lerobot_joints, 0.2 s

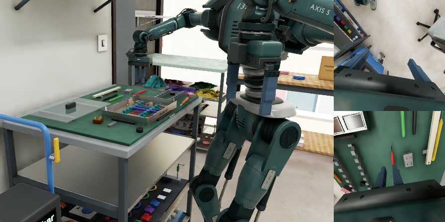R joints 91 94 -109 111 -97 72 -33, 324 -469 928, 1 1 -100, 77 -63 0, 18. L joints 18 86 -3 105 90 -105 16, 360 478 1089, 0 0 -100, 0 100 0, 110. Torso joints 459. Base. Camera 725 994 1251, -34 -89 -30, -94 34 4
{"right_j1.pos": 90.6, "right_j2.pos": 94.4, "right_j3.pos": -109.3, "right_j4.pos": 111.2, "right_j5.pos": -96.7, "right_j6.pos": 72.1, "right_j7.pos": -33.0, "right_grip.pos": 16, "left_j1.pos": 17.6, "left_j2.pos": 85.9, "left_j3.pos": -2.9, "left_j4.pos": 105.1, "left_j5.pos": 90.1, "left_j6.pos": -105.2, "left_j7.pos": 15.9, "left_grip.pos": 100, "t1.pos": 459.2, "forward.pos": 0.0, "left.pos": 0.0, "turn_left.pos": 0.0}

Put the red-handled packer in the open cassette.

{"right_j1.pos": 91.5, "right_j2.pos": 95.8, "right_j3.pos": -112.6, "right_j4.pos": 107.7, "right_j5.pos": -96.7, "right_j6.pos": 69.7, "right_j7.pos": -31.6, "right_grip.pos": 16, "left_j1.pos": 18.4, "left_j2.pos": 85.6, "left_j3.pos": -3.2, "left_j4.pos": 105.0, "left_j5.pos": 89.9, "left_j6.pos": -105.8, "left_j7.pos": 15.9, "left_grip.pos": 100, "t1.pos": 457.5, "forward.pos": -0.1, "left.pos": 0.0, "turn_left.pos": 0.0}
